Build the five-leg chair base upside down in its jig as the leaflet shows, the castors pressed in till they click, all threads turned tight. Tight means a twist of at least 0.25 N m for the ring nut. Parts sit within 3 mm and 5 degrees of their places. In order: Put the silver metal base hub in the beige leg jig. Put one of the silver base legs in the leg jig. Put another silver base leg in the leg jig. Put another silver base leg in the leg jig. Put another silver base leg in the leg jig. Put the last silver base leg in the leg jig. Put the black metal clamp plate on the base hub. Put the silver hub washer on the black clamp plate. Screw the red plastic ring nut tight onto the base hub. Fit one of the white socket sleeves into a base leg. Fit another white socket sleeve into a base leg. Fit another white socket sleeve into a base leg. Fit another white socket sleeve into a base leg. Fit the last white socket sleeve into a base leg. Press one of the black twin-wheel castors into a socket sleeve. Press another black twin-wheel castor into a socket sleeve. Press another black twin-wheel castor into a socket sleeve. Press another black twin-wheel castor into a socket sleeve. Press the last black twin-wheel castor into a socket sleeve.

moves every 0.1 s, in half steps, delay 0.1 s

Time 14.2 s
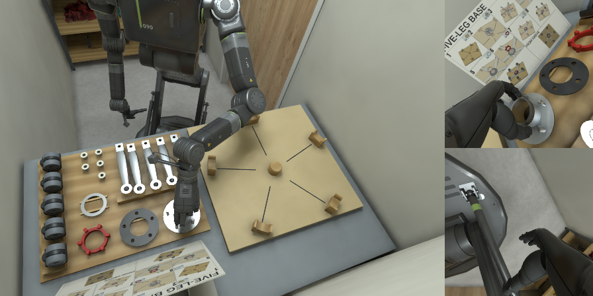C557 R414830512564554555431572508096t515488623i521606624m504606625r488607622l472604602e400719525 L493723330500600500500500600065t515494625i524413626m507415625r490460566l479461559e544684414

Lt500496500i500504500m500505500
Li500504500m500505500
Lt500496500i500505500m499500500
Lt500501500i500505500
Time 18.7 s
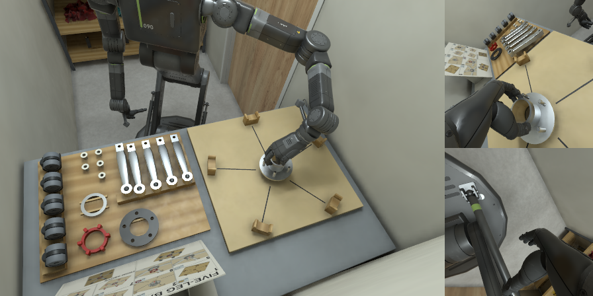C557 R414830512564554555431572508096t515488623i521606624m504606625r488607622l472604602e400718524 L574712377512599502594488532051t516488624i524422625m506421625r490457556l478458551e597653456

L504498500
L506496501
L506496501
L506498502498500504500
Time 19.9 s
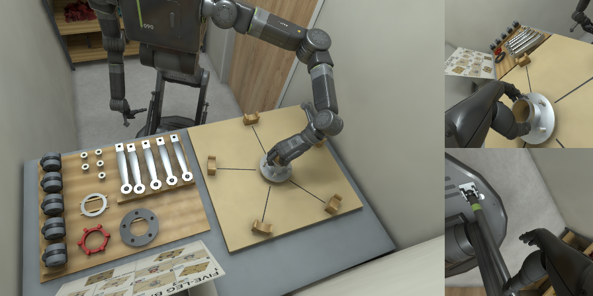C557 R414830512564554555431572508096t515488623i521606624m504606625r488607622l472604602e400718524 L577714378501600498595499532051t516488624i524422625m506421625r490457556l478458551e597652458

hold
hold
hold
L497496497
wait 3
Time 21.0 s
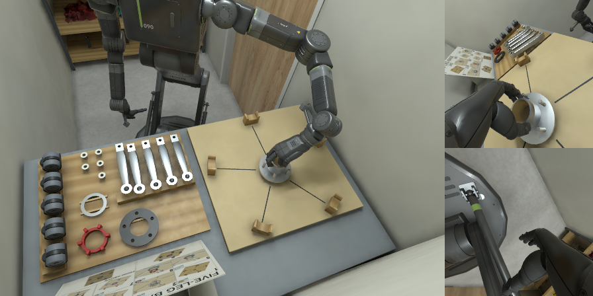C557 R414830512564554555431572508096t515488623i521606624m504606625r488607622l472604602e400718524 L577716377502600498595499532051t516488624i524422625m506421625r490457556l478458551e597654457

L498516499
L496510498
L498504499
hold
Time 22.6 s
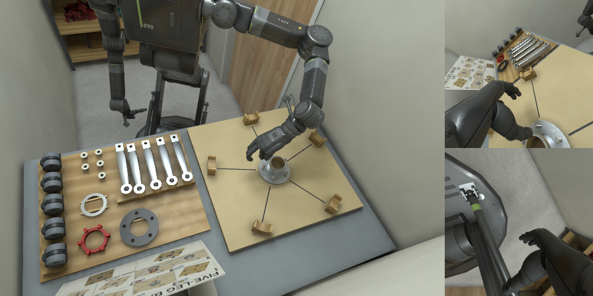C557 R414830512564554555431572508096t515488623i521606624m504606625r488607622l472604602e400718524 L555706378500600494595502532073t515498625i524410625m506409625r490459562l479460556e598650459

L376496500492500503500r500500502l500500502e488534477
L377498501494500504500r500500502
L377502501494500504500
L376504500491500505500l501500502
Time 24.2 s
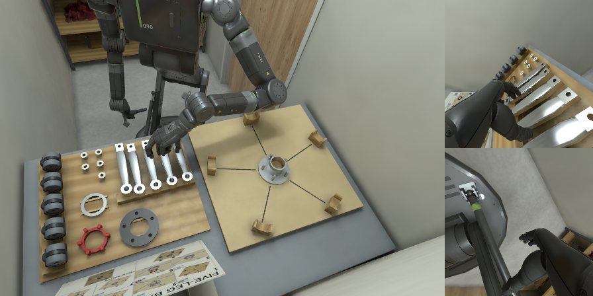C557 R414830512564554555431572508096t515488623i521606624m504606625r488607622l472604602e400719525 L474714378493597478594514532074t515498625i524409625m506409625r490459566l479461559e566688431

hold
L498500499
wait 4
L501500498
hold
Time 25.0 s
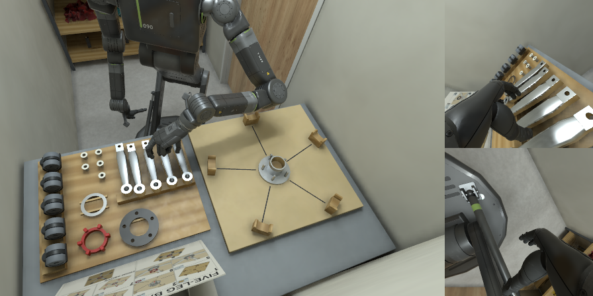C557 R414830512564554555431572508096t515488623i521606624m504606625r488607622l472604602e400719525 L474715378493597478594514532074t515498625i524409625m506409625r490459566l479461559e566688432

L501502498
hold
L499500497
hold
Lt500495500i500506500m500506500
Lt500490500i500512500m500511500
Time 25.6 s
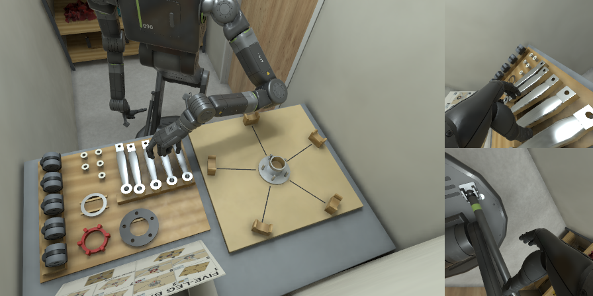C557 R414830512564554555431572508096t515488623i521606624m504606625r488607622l472604602e400719525 L475715378493597478594514532074t515498625i524409625m506409625r490459566l479461559e567688432

Lt500489500i500512500m500512500
Lt500490500i500512500m500512500
Lt500490500i500505500m500505500
Lt500497500i500504500m500505500
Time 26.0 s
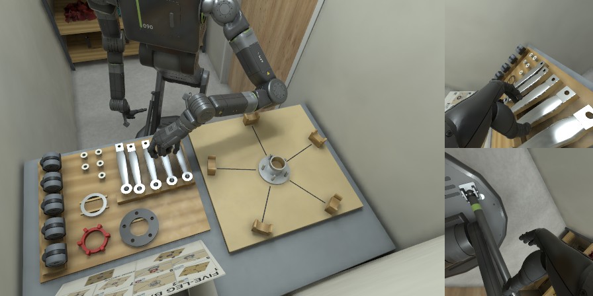C557 R414830512564554555431572508096t515488623i521606624m504606625r488607622l472604602e400719525 L475715378493597478594514532049t515487625i524423625m506422625r490459566l479461559e567688432

Lt500495499i500504499m500504499
Lt500499500i500502500m500502500
Lt500496499i500502500m500502500
Lt501486497i499507499m500507498r500500498l500500498
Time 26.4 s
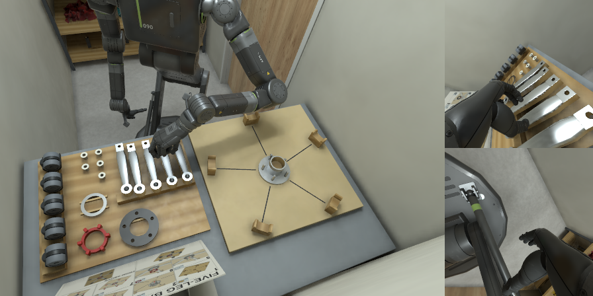C557 R414830512564554555431572508096t515488623i521606624m504606625r488607622l472604602e400719525 L475715378493597478594514532037t515480624i524428625m506428625r490459566l479461559e567688432

L498506499t500499500i500499500m500499500r500500501l500501500
L498518499m500497501l500500501
L497530501l500500501
L497542501
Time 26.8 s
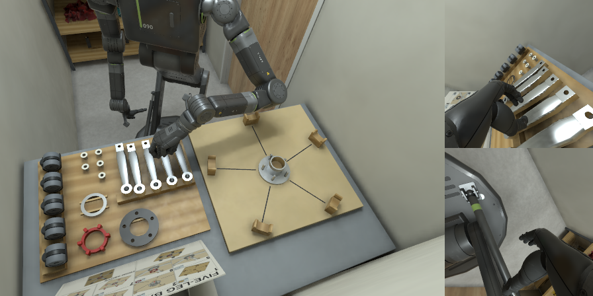C557 R414830512564554555431572508096t515488623i521606624m504606625r488607622l472604602e400719525 L474718378493597478594514531034t515477624i523428625m506428625r490459566l479461560e566689433

L498546499498500499500
L498544499t500501500
L498538499
L501530498
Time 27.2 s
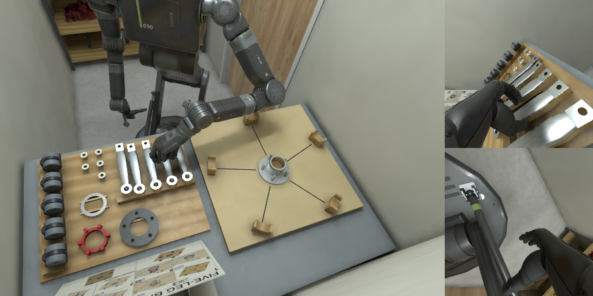C557 R414830512564554555431572508096t515488623i521606624m504606625r488607622l472604602e400719525 L474726379493597477594514531036t515479624i524427625m506427625r490459566l479461560e566692435

L501518498
hold
hold
hold
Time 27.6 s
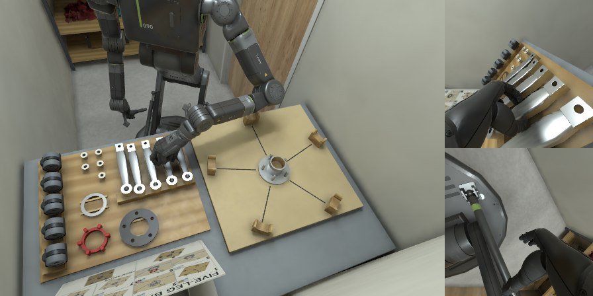C557 R414830512564554555431572508096t515488623i521606624m504606625r488607622l472604602e400718525 L474729379493597477594514531037t515479624i524427625m506427625r490459566l479461560e566693436

hold
Li500504500m500505500
hold
Li500504500m500505500
Li500504500m500505500
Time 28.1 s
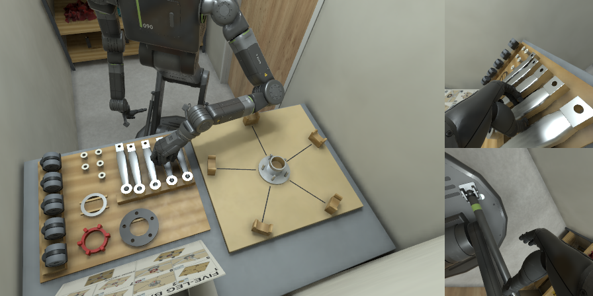C557 R414831512564554555431572508096t515488623i521606624m504606625r488607622l472604602e400719525 L474729379493597477594514531032t515478624i524431625m506431625r490459566l479461560e566693436

Li500504500m500505500
Lt501497500i500501500m500502499
Lt501486498i499504499m500505498r500500498l500500498
Lt502478494i499509497m500509496r500500497l501500497
L501492498t502476493i499511496m499511495r500500497
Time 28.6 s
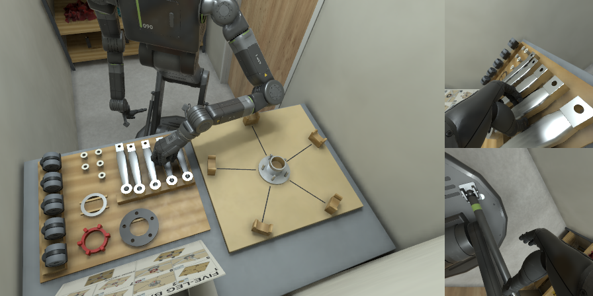C557 R414830512564554555431572508096t515488623i521606624m504606625r488607622l472604602e400719525 L474730379493597477594514531029t515477624i523432625m506433625r490459565l479461558e566693436

L501474498t502476493i499513496m499513495r500500497l501499497
L506448496r500500497
L520424494i498512497r500500497l500500498
L548422490r500500497l500500498
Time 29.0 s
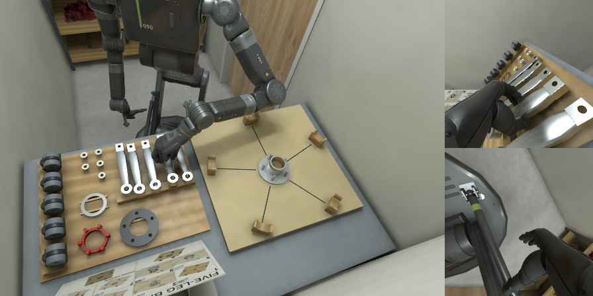C557 R414830512564554555431572508096t515488623i521606624m504606625r488607622l472604602e400719525 L476721378494597477594514531028t515476624i524433625m506434625r490459561l479460555e568689435

L581436485500498500500
L605454480r500499497l500499498
L614466480500496500500
L616470479500494500500
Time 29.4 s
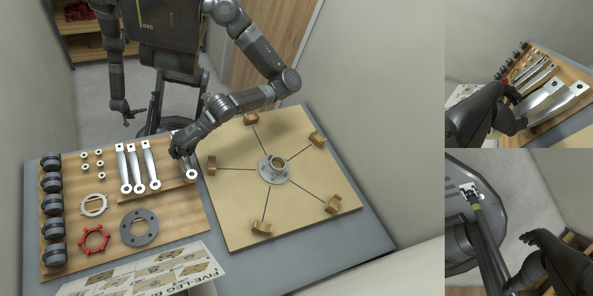C557 R414830512564554555431572508096t515488623i521606624m504606625r488607622l472604602e400719525 L497710375494597476593514533028t515476624i523433625m506434625r491459558l479459552e582676441

L614474480501492498500m500511496r499499499l500499499
L614476478501490498500
L614480478500490500500
L614484478500488500500r500499499
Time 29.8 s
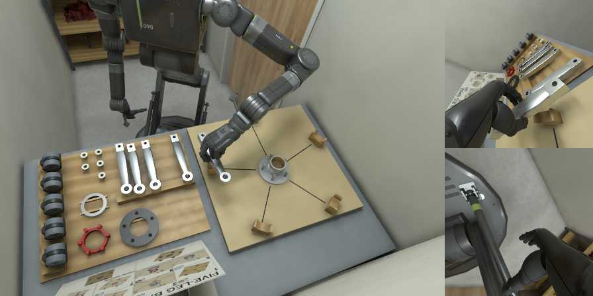C557 R414830512564554555431572508096t515488623i521606624m504606625r488607622l472604602e400719525 L519706371495597476591514538028t515476624i523433625m506434625r490458557l478458551e591666449

L614486478501486498500
L613488477499486497500
L614488478498484499500
L616490479498482499500
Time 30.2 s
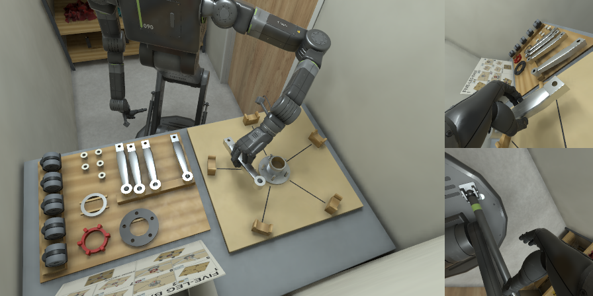C557 R414830512564554555431572508096t515488623i521606624m504606625r488607622l472604602e400719525 L544703367498597475587514547028t515476624i523433625m506434625r490457556l478458551e597653457

L616492479499480497500
L614492478499478497500
L614494478499476497500
L614496478499474497500
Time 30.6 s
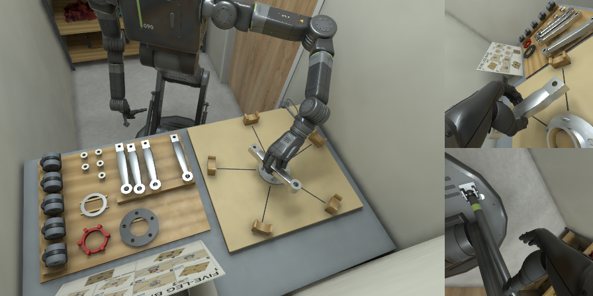C557 R414830512564554555431572508096t515488623i521606624m504606625r488607622l472604602e400719525 L573702362503596474578514561028t515476624i523433625m506434625r490457556l478458551e599641462

L614502480499474497500
L609504480499474497500
L603506479499474497500
L584508482499476497500
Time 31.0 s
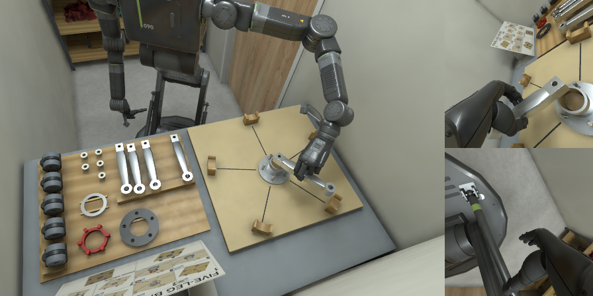C557 R414830512564554555431572508096t515488623i521606624m504606625r488607622l472604602e400719525 L595703359508596474566514574028t515476624i523433625m506434625r490457556l478458551e599642461

L560514487499482497500
L536514492499490497500
L515512496
L501508498
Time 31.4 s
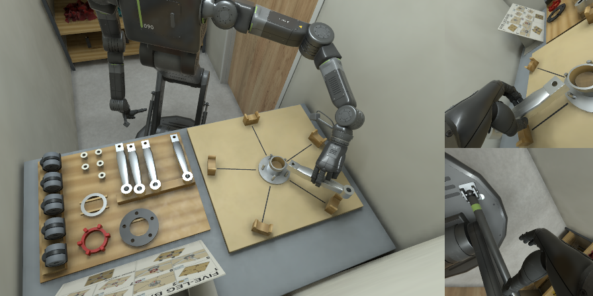C557 R414830512564554555431572508096t515488623i521606624m504606625r488607622l472604602e400719525 L607706357512596475558514580028t515476624i523433625m506434625r490457556l478458551e598648460

L496506498
hold
hold
hold
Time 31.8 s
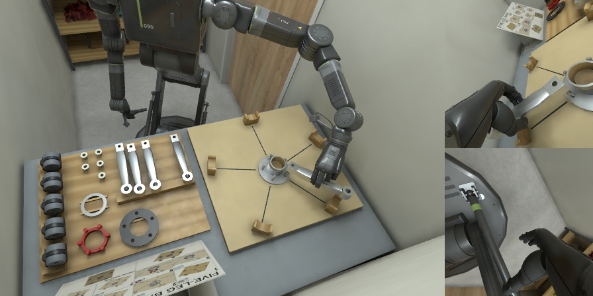C557 R414830512564554555431572508096t515488623i521606624m504606625r488607622l472604602e400719525 L607708357512596475558514580028t515476624i523433625m506434625r490457556l478458551e598649459

hold
hold
L494496499
hold
hold
L498496499
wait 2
L496506498505498498500
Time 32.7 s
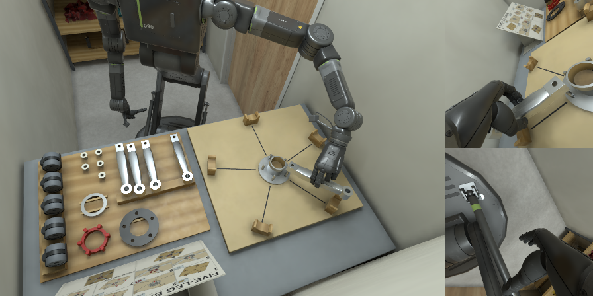C557 R414830512564554555431572508096t515488623i521606624m504606625r488607622l472604602e400719525 L607708357512596475558514580028t515476624i523433625m506434625r490457556l478458551e598649460

L496514498508498497500
L496520498505500498500
L498522499
L498516499
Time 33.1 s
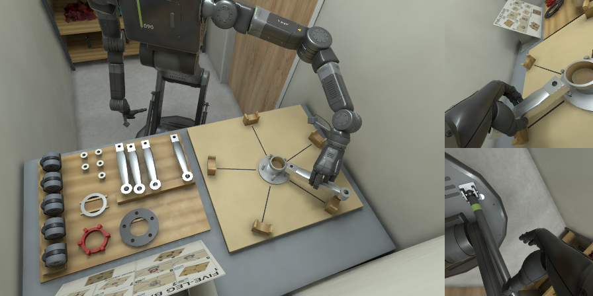C557 R414830512564554555431572508096t515488623i521606624m504606625r488607622l472604602e400719525 L607711357514597478558510581028t515476624i523433625m506434625r490457556l478458551e598651458

L496510498
L496504498
L496504500
L498504499
